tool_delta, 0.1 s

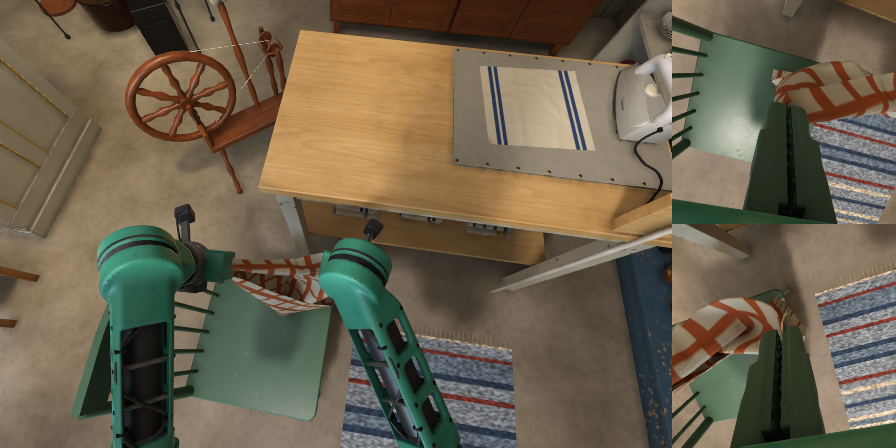R 34 641 152, 3 96 27, 98 2 -20, 2. L -222 599 153, 5 96 27, 100 -2 -10, 2. Base. Camera 1598, 0 93 36, 100 0 0

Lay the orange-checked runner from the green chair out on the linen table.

R521544476500507501498 L524523489499507499498 B500500500
